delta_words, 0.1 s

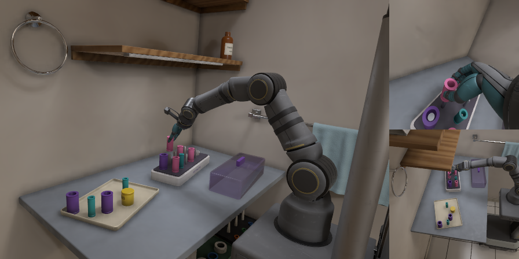R -82 300 1068, -48 87 10, 19 0 98, 23, tips 13 21 104, 18 56 105, 4 56 105. Base. Camera 466, 1 23 97, 100 -6 0

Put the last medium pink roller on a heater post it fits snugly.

R right 1 down 13 tipnear 1 tipright 1 close 15t501510498i500493498m500498499 B500500500
